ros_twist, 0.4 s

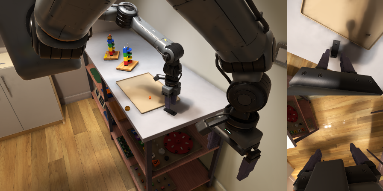R 346 -524 259, 0 0 -100, 0 -100 0, 94. L 493 -33 53, 0 0 -100, 94 33 0, 36. Base. Camera 23 -733 686, 34 75 -57, 90 -43 -3

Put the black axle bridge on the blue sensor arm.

right_twist: {linear: {x: 0.000, y: 0.000, z: 0.000}, angular: {x: 0.00, y: 0.00, z: 0.00}}
right_gripper: {position: 0.094}
left_twist: {linear: {x: -0.001, y: 0.000, z: -0.079}, angular: {x: 0.00, y: -0.02, z: 0.00}}
left_gripper: {position: 0.036}
cmd_vel: {linear: {x: 0.000, y: 0.000}, angular: {z: 0.000}}
